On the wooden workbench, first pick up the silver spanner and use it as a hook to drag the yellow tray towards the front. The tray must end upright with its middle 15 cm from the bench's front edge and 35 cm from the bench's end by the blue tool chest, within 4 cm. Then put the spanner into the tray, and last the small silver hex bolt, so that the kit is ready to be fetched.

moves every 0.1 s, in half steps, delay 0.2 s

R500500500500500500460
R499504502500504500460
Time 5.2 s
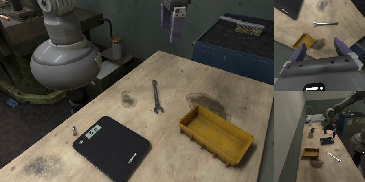C540 R523555381500600500484500599094e457463423

R499512504500512500460
R496526507500524500500
R496538510500536500473
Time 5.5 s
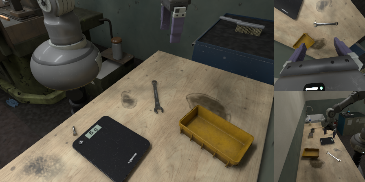C540 R523555381500600500486500599090e457463423

R495546512500544500500
R495548512500548500500
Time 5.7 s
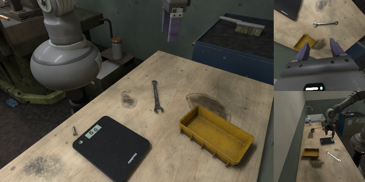C540 R523558382500600500493500600052e458463423

R495548512500550500500
R495550512500550500500
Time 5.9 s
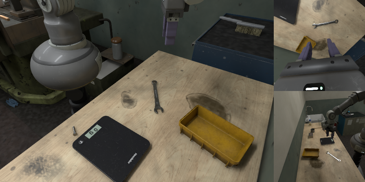C540 R522562383500600500506500600052e459464423

R497550513500550500500
R494550513500550500500
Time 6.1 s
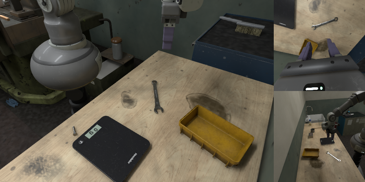C540 R522566384500600500521500598052e461465424

R494550513500550500500
R494550513500548500500
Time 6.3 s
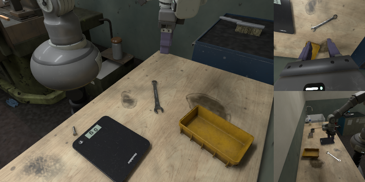C540 R522570385500600500535500594052e463466424

R495550512498548499500
R497550513500548500500
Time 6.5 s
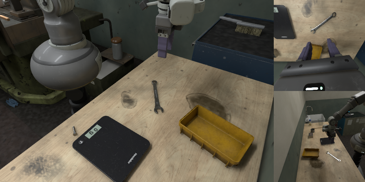C540 R521575386500600501549500587052e465467425

R494550513499550502500
R497550513500550500500
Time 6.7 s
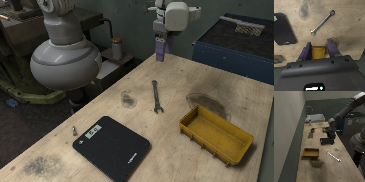C540 R521579387500600500560500580052e467468426

R494550513500550500500
R494550513500548500500
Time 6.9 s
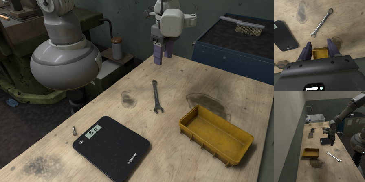C540 R520583388500600500572500570052e469470426

R494550513500548500500
R497550513500548500500
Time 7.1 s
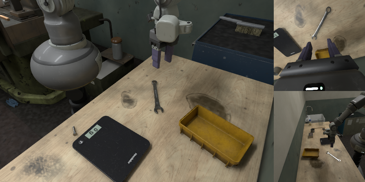C540 R520588389500600500581500558052e472471427

R495552512500550500500
R495556512500550500500
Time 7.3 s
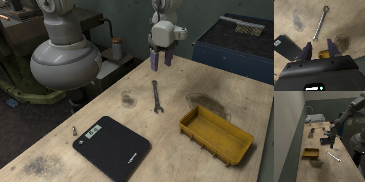C540 R520592390500600500589500547052e474473428

R494568513499548502500
R494584513499548502500
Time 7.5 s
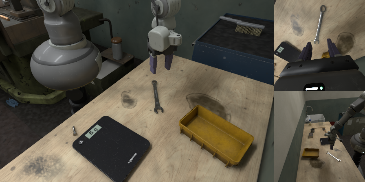C540 R519597391500600501594500533052e477476428

R496596510500540500500
R498600509498530499500
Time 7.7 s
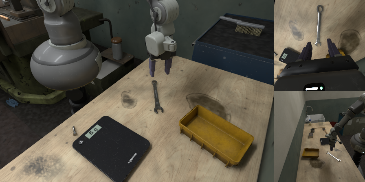C540 R519602393500600500598500519052e481479429

R499586504498518499500
R499564502
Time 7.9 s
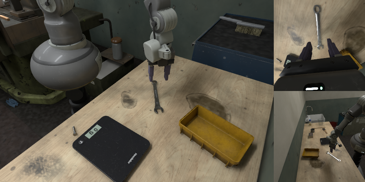C540 R519609393499600500600501509052e483482428

R500538500
R498518499
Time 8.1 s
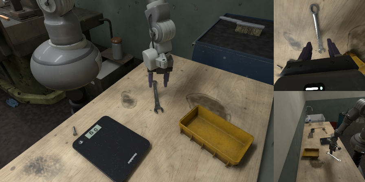C540 R519619394500600500600500502052e488489426

hold
hold
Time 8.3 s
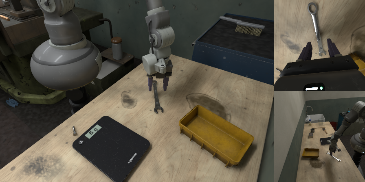C540 R519622394500600500600500501052e489490425

hold
R500502500
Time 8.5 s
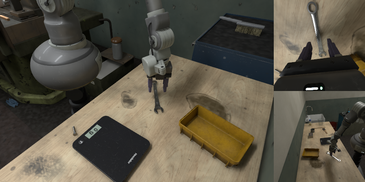C540 R518622394500600500600500501052e489490425

R500514500
R497528500
R498540499
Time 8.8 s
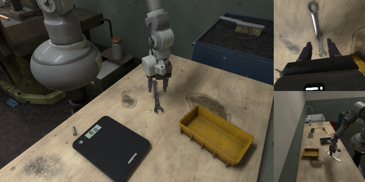C540 R518622394500600500600500501052e489490425

R497544497
R498540499
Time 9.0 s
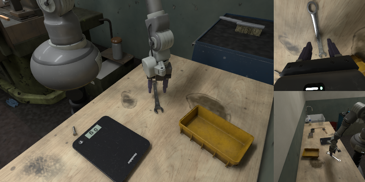C540 R518625394500600500600500501052e490493423

R497530500
hold
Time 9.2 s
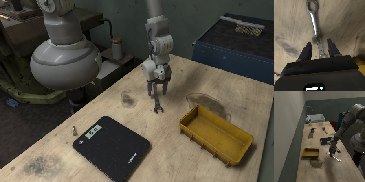C540 R518629394500600500600500501052e492496422

hold
hold
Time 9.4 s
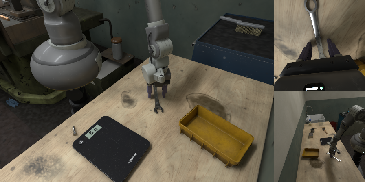C540 R518631393500600500600500501052e492497421

R500500500500500500460
R500500500500500500460
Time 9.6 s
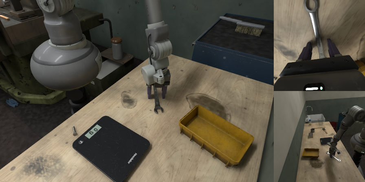C540 R518632394500600500600500501052e492497421

R500502500500500500460
R500500500500500500460
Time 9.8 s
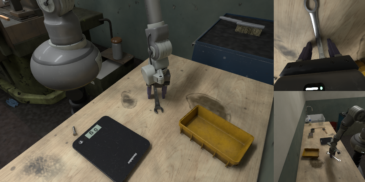C540 R518632393500600500600500501049e492497421

R500500500500500500473
hold
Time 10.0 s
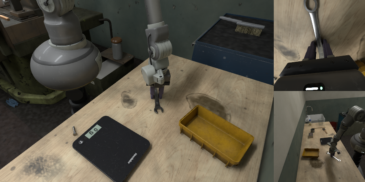C540 R518632393500600500600500501017e492497421

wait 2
R500478500
R500454500
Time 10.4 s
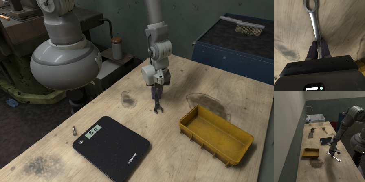C540 R518632393500600500600500501017e492497421

R503418497
R508394488497500500500
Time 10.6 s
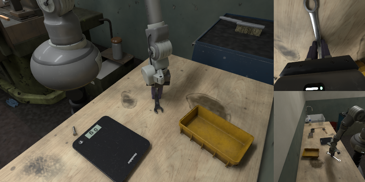C540 R518631393500600500600500501017e491495422

R526392461489500501500
R542404433480500501500
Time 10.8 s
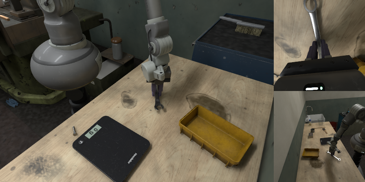C540 R518624393500600499600500501017e489490425

R562432408473500500500
R574454392466500499500
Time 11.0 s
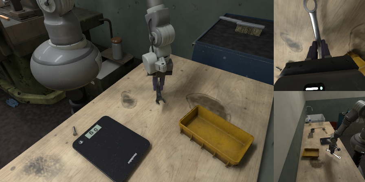C540 R520614390500600497600500501017e487486429

R577470384463500500500
R580476381462500498500
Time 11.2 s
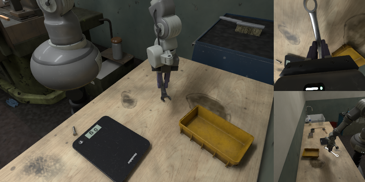C540 R525609382500599489600500501017e489488431

R580476381462500498500
R580476381462500498500
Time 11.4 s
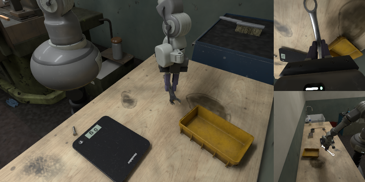C540 R532606372499598479600501501017e492493432

R579476383462500498500
R576476386463500497500
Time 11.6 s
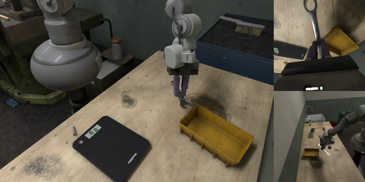C540 R537605365500596471600501501017e494496432

R570478396466498497500
R559480411470498498500
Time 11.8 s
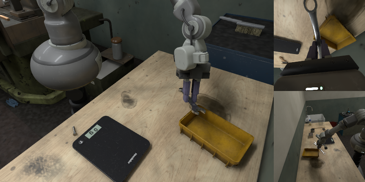C540 R545603352499591459600501501017e499507431

R544484435477498499500
R531490455483500498500
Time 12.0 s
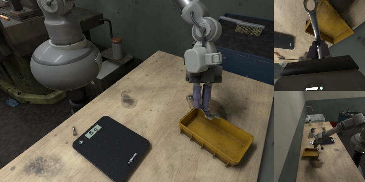C540 R551601344500587450600501501017e501513429

R517494475
hold
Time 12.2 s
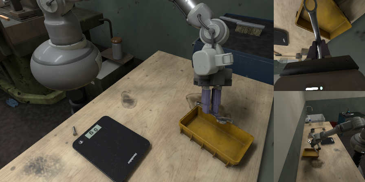C540 R554600339500584446600501501017e502516428

hold
hold
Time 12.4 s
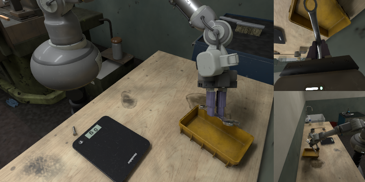C540 R556599336500582443600500501017e503519427

R500520500
R499542502
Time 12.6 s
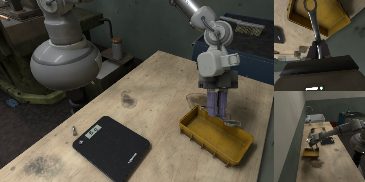C540 R556599336501582442600500501017e503519427

R497566503
R498572509
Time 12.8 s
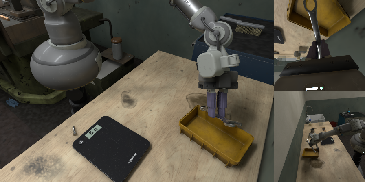C540 R556602336500582443600500501017e503521427

R497558524
R496534541498498499500
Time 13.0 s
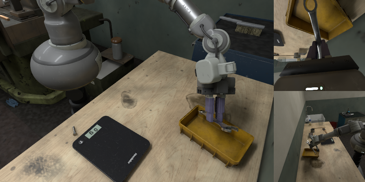C540 R556608336500582443600500501017e504524427

R481512561498492499500
R465500576500486500500
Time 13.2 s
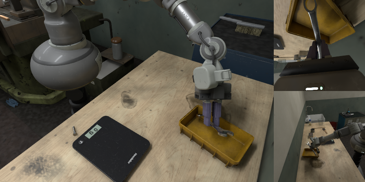C540 R556612339501582442600500501017e505526429

R450498584502482501500
R445498590502480501500
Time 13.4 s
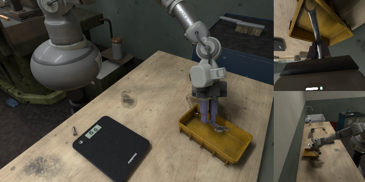C540 R554613345503581442600499505017e505522435

R442500590500478503500
R442498590499478502500
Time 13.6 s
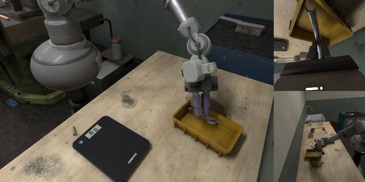C540 R549613352507582442599499511017e503516441

R442498590500478503500
R442498590502478501500
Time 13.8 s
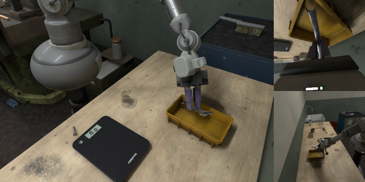C540 R545613360510581443598500518017e501510446

R441500589502478501500
R441500589502478501500
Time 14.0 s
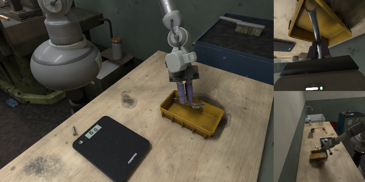C540 R540612367514581443597500524017e499505451

R442500590502478501500
R442498590500478500500
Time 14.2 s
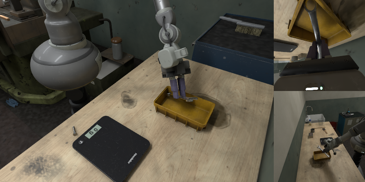C540 R535613375518581445595500530017e496501455

R442500590500478500500
R442500590500478500500
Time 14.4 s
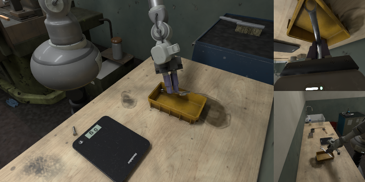C540 R530613383522581446593500537017e494497459

R442500590502478501500
R442500590502478501500
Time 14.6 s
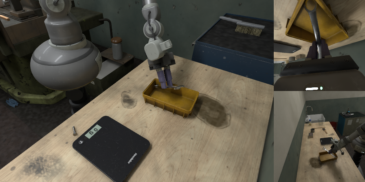C540 R525613390525581447590500543017e491494463

R442500590502478501500
R444500589502478501500
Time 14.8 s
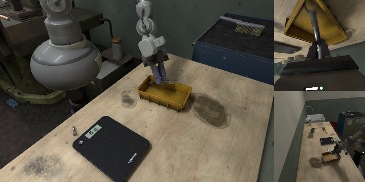C540 R520613398529581449587500549017e488492467

R447504581503480503500
R454510571508482507500
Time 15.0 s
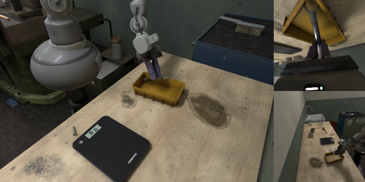C540 R516613406532582452584500554017e485490472

R472520544515488513500
R491528516524494518500
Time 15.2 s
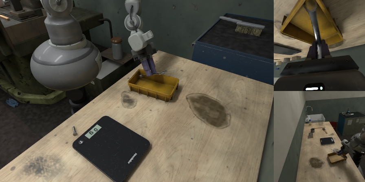C540 R511613412534582454581500559017e483488474

R504532495528498522500
R508530488528500519500
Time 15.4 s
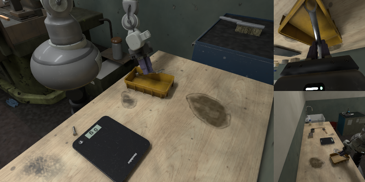C540 R510615415530586460579500561017e483487470

R506520490521500516500
R505512494515500510500
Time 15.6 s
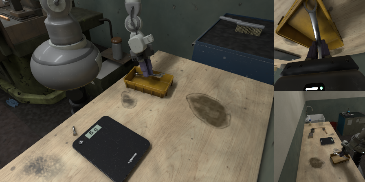C540 R510619414525591467579501561017e485485460

R504506495
hold
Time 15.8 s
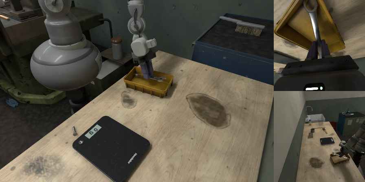C540 R511620414521594472579500561017e486485454

hold
hold
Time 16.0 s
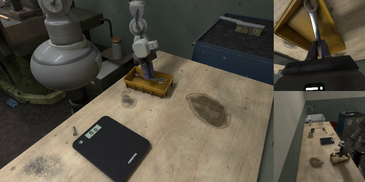C540 R511620413520594473579500561017e486484451

R499510502506500505500
R499518504513500509500
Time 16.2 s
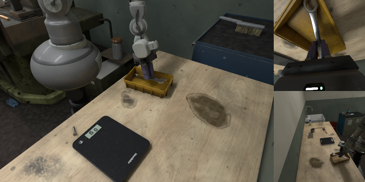C540 R511620413520594473579500561017e486484451

R500526503516500512500
R503522500518500513500
